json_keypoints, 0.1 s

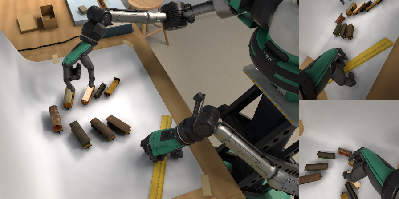R 634 -202 94, -1 44 -90, 100 0 -1, 26, tips 15 19 124, 15 75 125, 6 43 74, -10 40 66, -22 39 60. L 466 67 -2, -2 0 -100, -87 49 1, 29, tips 16 -17 107, 16 -77 108, 6 -43 75, -10 -40 67, -22 -39 59. Camera 669 494 723, -25 -65 -72, -94 35 1
{"right": {"points": [635.1, -254.7, 202.0, 610.6, -202.4, 94.4, 656.4, -202.2, 93.8], "thumb": [15.0, 18.5, 124.2], "index": [15.0, 75.3, 125.1], "middle": [6.4, 43.4, 74.5], "ring": [-9.6, 40.5, 65.9], "little": [-21.5, 39.1, 59.8]}, "left": {"points": [467.7, 66.9, 117.9, 444.4, 78.6, -1.7, 486.9, 54.6, -2.4], "thumb": [15.8, -16.5, 106.7], "index": [16.3, -77.2, 107.7], "middle": [6.2, -43.5, 74.7], "ring": [-9.9, -40.2, 66.5], "little": [-21.6, -38.5, 59.4]}}

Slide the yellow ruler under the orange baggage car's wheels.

{"right": {"points": [635.3, -254.7, 201.9, 610.7, -202.4, 94.3, 656.7, -202.2, 93.7], "index": [14.5, 75.7, 125.3], "middle": [6.2, 43.5, 73.7], "ring": [-9.7, 40.1, 65.4], "little": [-21.5, 39.1, 60.1]}, "left": {"points": [468.0, 66.7, 109.5, 444.8, 78.3, -10.1, 487.3, 54.3, -10.8], "thumb": [15.7, -16.1, 106.4], "index": [16.3, -77.3, 107.8], "middle": [6.2, -43.5, 74.8], "ring": [-10.0, -40.3, 66.7], "little": [-21.4, -38.4, 59.3]}}
